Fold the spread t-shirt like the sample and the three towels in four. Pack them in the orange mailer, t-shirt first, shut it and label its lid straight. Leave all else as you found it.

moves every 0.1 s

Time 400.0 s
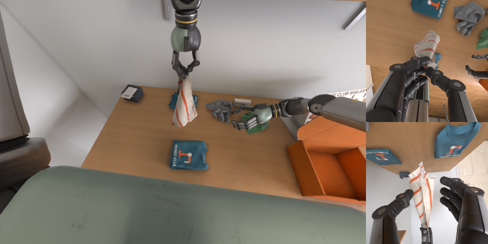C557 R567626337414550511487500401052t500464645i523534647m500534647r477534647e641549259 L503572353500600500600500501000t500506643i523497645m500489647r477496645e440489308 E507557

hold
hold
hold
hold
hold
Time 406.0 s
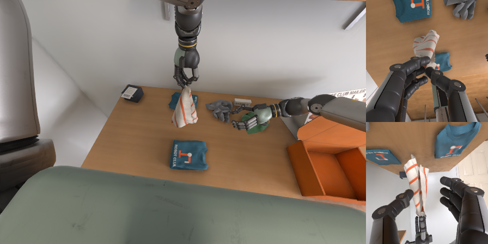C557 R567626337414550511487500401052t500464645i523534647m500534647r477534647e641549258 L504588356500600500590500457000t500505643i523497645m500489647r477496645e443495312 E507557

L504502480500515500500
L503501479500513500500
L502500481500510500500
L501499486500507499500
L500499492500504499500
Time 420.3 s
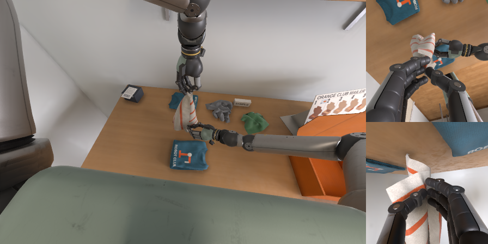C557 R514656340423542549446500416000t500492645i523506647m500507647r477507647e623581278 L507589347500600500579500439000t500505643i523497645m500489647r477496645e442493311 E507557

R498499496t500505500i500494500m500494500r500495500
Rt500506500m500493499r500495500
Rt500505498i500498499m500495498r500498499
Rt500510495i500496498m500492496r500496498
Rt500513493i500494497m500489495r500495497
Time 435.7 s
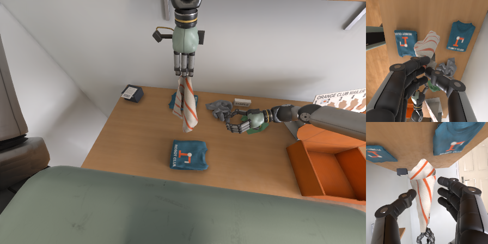C557 R560630335411543511487500401041t500470645i523529647m500529647r477529647e640553261 L502570351500600500513500599000t500505643i523497645m500489647r477496645e440489307 E507557

hold
hold
L499499499500497499500e502498499
L499499499500493499500e503497497
L498499498501491500500
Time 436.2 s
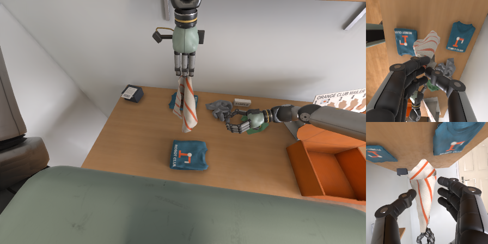C557 R560631335411543511487500401041t500470645i523529647m500529647r477529647e640553261 L502570351500600499508501600000t500505643i523497645m500489647r477496645e440488306 E507557

L498499498501489500500e503499499
R499498499 L499499499500487500500
L499500499500486500500
L499500499500485500500
L498499499500485500500
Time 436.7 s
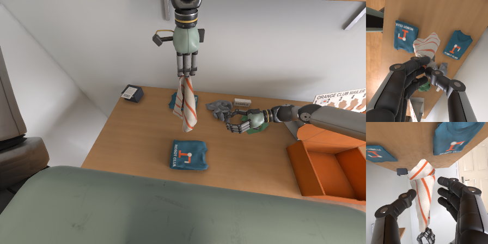C557 R560630335411543511487500401041t500470645i523529647m500529647r477529647e640552261 L502570351500600500483500599000t500505643i523497645m500489647r477496645e440488306 E507557

L498499499500485500500e502500500
L498499498500485500500e503497497
L499499498500485500500
L499499498500485500500
L498500499500485499500
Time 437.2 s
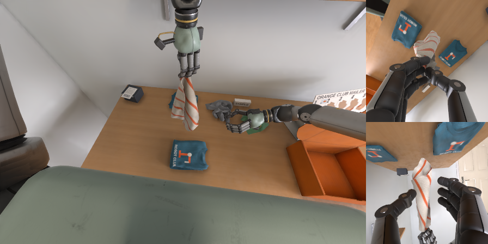C557 R560630335411543511487500401041t500470645i523529647m500529647r477529647e640552261 L502570350499600500456500590000t500505643i523497645m500489647r477496645e440488306 E507557

L498500500500486499500e501502502
L498499499500485500500e504498498
L499498498500485500500e505496497
L499499498500485500500
L499500498500485500500
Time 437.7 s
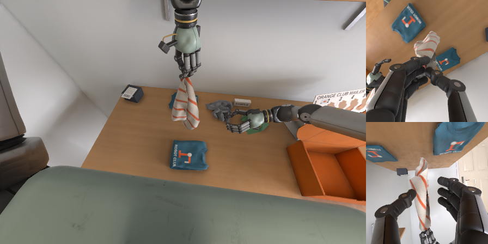C557 R560630335411543511487500401041t500470645i523529647m500529647r477529647e640553261 L502570350500600500433500574000t500505643i523497645m500489647r477496645e440488306 E507557

L498500499500485500500
L498500500500486500500
L498499499500486500500e503499499
L499499498500485500500e504496495
L499498498500486500500
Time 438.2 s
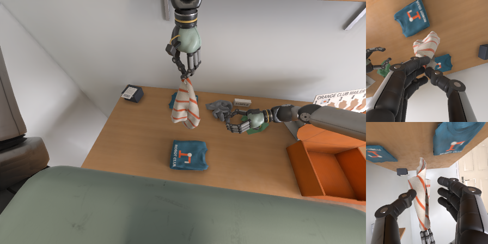C557 R560630335411543511487500401041t500470645i523529647m500529647r477529647e640553261 L502571350500600500415500552000t500505643i523497645m500489647r477496645e440487306 E507557

L499499498500488500500
L499499499500491499500
L498500500500494499500
L497500499500497500500
hold
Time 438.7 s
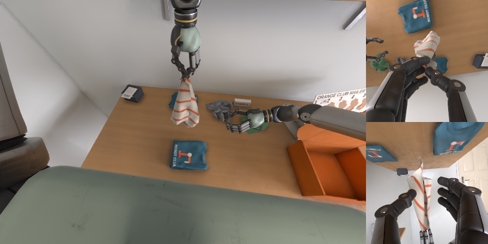C557 R560630335411543511487500401041t500470645i523529647m500529647r477529647e640552261 L502570351500600500408500538000t500505643i523497645m500489647r477496645e439488306 E507557

L499499498
hold
hold
hold
hold
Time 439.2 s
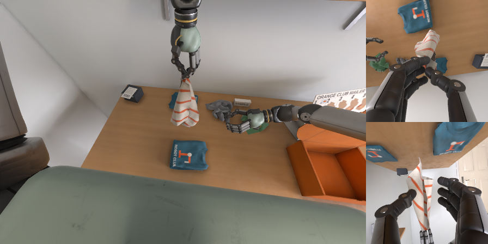C557 R560630335411543511487500401041t500470645i523529647m500529647r477529647e640552261 L502570351500600500408500538000t500505643i523497645m500489647r477496645e439488307 E507557

hold
hold
hold
hold
hold
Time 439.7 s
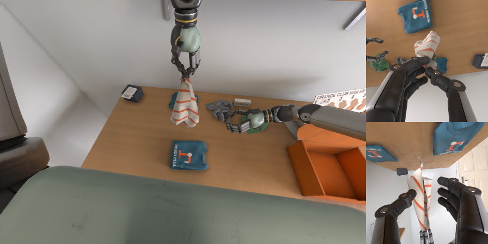C557 R560630335411543511487500401041t500470645i523529647m500529647r477529647e640552261 L502570351500600500408500539000t500505643i523497645m500489647r477496645e440488307 E507557

hold
hold
hold
hold
hold
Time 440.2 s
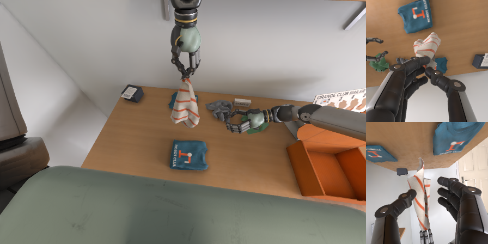C557 R560630335411543511487500401041t500470645i523529647m500529647r477529647e640552261 L502570351500600500408500539000t500505643i523497645m500489647r477496645e440488307 E507557

hold
hold
hold
hold
R494494498501502501500
R488488498501504502500t500501500m500499500
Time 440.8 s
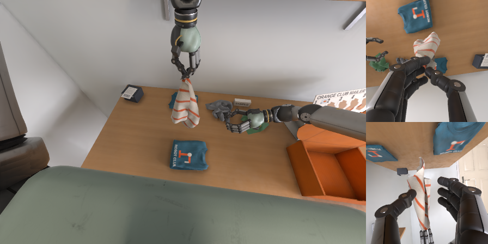C557 R560629335410543513486500401041t500470645i523529647m500529647r477529647e640553260 L502570350500600500408500539000t500505643i523497645m500489647r477496645e439488306 E507557

R483483497501507503500i500499500r500499500
R478480497502508504500t500502500i500498500m500498500r500498500
R476477496502509505500t500503500
R473474497502510506500t500507498i500497499m500497499r500497499
R472473498502511507500t500501500i500499500m500499500r500499500
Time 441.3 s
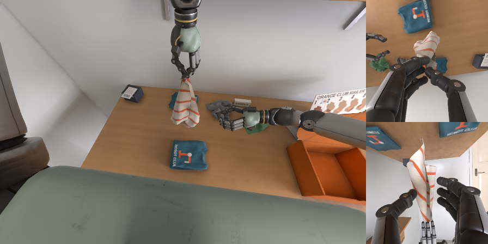C557 R548618335410535528471501404037t500473645i523527647m500527647r477527646e642554253 L502570351500600500408500539000t500505643i523497645m500489647r477496645e440488307 E507557

R472474499502511507500t500503499i500498500m500498500r500498500e501501496
R472474500502511506500t500499500i500499500m500499500r500500501
R472474500502511506500t500501500
R472474500502511505500t500504500i500498500m500498500r500498500
R472474501502511504500t500502501i500497500m500497500r500497500
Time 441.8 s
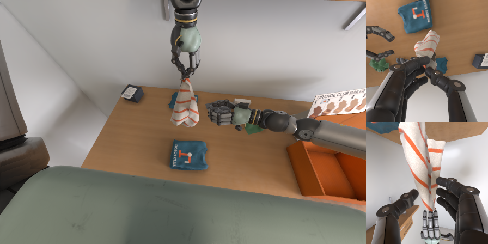C557 R533604336415524547452500413033t500475644i523525646m500525646r477526647e643555252 L502570351500600500408500539000t500505643i523497645m500489647r477496645e440488307 E507557

R472473502503512503500t500501500i500499500m500499500r500498499
R471473503503512503500t500504499i500497499m500497499r500496499
R470474503503512503500t500501500i500498500m500498500r500497500e490504527
R470477503502511503500t500502500i500499500m500499500r500499500e487504532
R471480502502510503500t500504499i500498500m500498500r500498500e485505534
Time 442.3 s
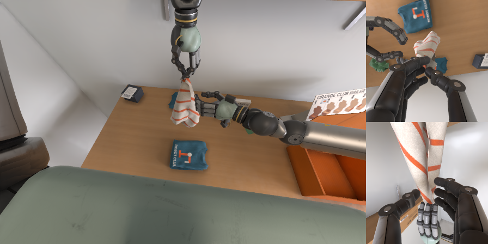C557 R518590339426516565434500425027t500478644i523522646m500522646r477522646e639556263 L502570351500600500408500539000t500505643i523497645m500489647r477496645e440488307 E507557

R474485502502507502500t500501500i500499500m500498500r500498500
R479489501i500500501m500499500r500499500
R484492500t500503500i500498500m500498500r500498500
R491496499500501500500t500499500i500498500m500499500r500499500
Rt500502500i500499500
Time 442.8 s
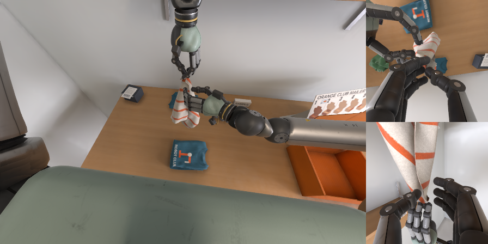C557 R509585340430514570429500429022t500480644i523521646m500520646r477520646e633558274 L503570351500600500408500539000t500505643i523497645m500489647r477496645e440488306 E507557

Rt500498500i500499500
Rt500498500
Rt500498500
Rt500499500
hold
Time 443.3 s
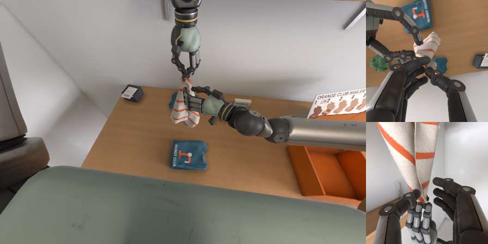C557 R509585340431514571429500430024t500478644i523520646m500520646r477520646e633558275 L502570351500600500408500539000t500505643i523497645m500489647r477496645e440488306 E507557

hold
hold
hold
hold
hold
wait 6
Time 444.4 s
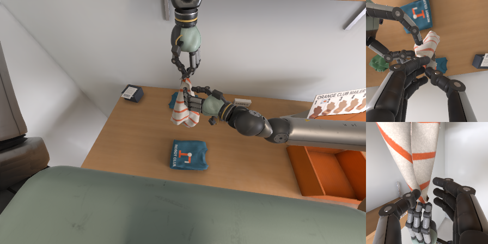C557 R509585340431514571429500430024t500478644i523520646m500520646r477520646e633558275 L502570351500600500408500539000t500505643i523497645m500489647r477496645e440488306 E507557

hold
hold
hold
hold
hold
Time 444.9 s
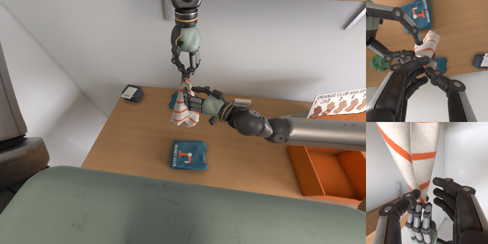C557 R509585340431514571429500430024t500478644i523520646m500520646r477520646e633558275 L502570351500600500408500539000t500505643i523497645m500489647r477496645e440488306 E507557

R496498501
R493498502
R490498502
R488499501
R487499500
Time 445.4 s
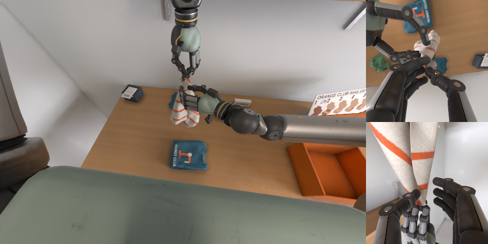C557 R505584341431514571429500430024t500478644i523520646m500520646r477520646e630558279 L502570351500600500408500539000t500505643i523497645m500489647r477496645e440488306 E507557

R488500500
R489500499t500501500i500499500
R489499499t500504499i500498500m500498500r500498500
R491499499t500501500
R494499499t500501500i500499500m500499500r500499500
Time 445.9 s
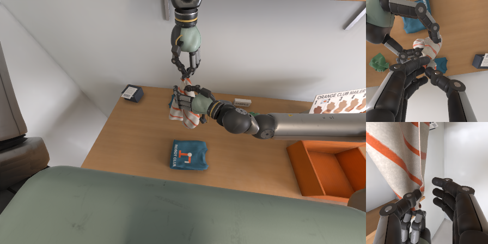C557 R500584341431514571429500430021t500480644i523518646m500518646r477518646e626560284 L503570350500600500408500539000t500505643i523497645m500489647r477496645e440488306 E507557

R497499500t500504499i500498499m500498499r500498499
Rt500501501i500498500m500498500r500498500
Rt500499500i500500501m500500501r500500501
Rt500502500i500498500m500499500r500499500
Rt500501501m500499501r500499501
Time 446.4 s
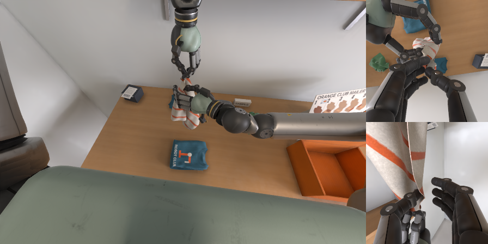C557 R499584342431514571429500430018t500481644i523517646m500517646r477517646e625560284 L502570351500600500408500539000t500505643i523497645m500489647r477496645e440488306 E507557

Rt500501500i500499500m500499500r500499500
Rt500505498i500497499m500497499r500497499
Rt500501500i500501500m500499500r500499500
Rt500500501i500500501
Ri500501501
